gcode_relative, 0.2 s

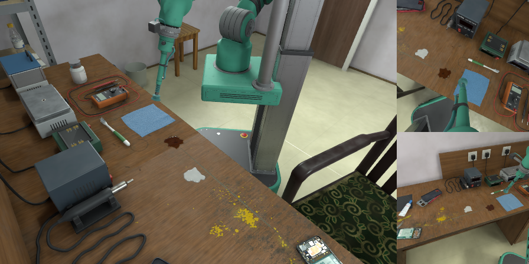R 326 380 127, 20 27 -94, 97 -16 16, 40. Camera 136 1080 609, 5 -75 -66, -100 -8 2

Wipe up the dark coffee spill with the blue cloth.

G91 G1 X21.6 Y-7.4 Z-28.9 A-0.2 B-1.2 C2.3 S40.0
